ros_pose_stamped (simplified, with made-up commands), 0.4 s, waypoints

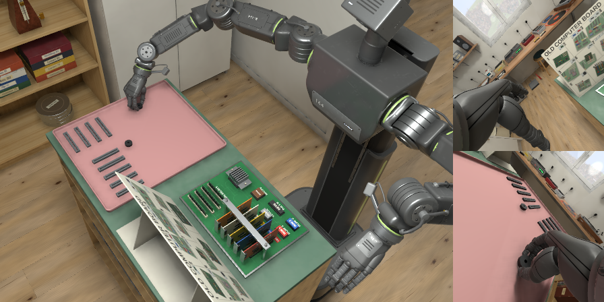R 474 -581 17, 0 0 -100, 94 34 0, 19, tips 13 24 105, 20 56 105, 5 55 105, -9 34 52, -18 34 47. L 500 363 340, 0 0 -100, -100 0 0, 81, tips 13 10 103, 18 -89 104, 3 -90 105, -11 -90 102, -24 -88 86. Base. Camera 970 502 1202, -41 -48 -78, -79 61 4
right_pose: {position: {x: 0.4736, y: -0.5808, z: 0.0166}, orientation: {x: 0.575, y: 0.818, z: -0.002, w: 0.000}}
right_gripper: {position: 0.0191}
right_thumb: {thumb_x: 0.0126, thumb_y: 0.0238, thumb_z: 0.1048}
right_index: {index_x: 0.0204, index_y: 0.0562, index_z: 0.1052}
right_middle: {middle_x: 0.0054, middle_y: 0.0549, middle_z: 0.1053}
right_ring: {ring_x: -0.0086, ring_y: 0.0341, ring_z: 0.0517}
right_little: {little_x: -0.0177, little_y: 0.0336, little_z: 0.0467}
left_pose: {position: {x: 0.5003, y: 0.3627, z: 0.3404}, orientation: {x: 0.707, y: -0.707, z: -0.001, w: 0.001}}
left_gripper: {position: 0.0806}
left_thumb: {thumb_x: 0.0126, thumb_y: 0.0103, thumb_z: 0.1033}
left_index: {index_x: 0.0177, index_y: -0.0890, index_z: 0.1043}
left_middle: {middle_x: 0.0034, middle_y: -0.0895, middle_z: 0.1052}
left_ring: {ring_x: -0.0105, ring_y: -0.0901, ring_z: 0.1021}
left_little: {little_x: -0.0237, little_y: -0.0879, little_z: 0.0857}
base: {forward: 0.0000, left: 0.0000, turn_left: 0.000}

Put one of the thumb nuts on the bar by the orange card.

right_pose: {position: {x: 0.4811, y: -0.4450, z: 0.0592}, orientation: {x: 0.443, y: 0.896, z: -0.001, w: -0.002}}
right_gripper: {position: 0.0040}
right_thumb: {thumb_x: 0.0128, thumb_y: 0.0313, thumb_z: 0.1028}
right_index: {index_x: 0.0197, index_y: 0.0527, index_z: 0.1044}
right_middle: {middle_x: 0.0053, middle_y: 0.0520, middle_z: 0.1044}
right_ring: {ring_x: -0.0087, ring_y: 0.0351, ring_z: 0.0507}
right_little: {little_x: -0.0173, little_y: 0.0335, little_z: 0.0466}
left_pose: {position: {x: 0.5003, y: 0.3629, z: 0.3404}, orientation: {x: 0.707, y: -0.707, z: -0.001, w: 0.001}}
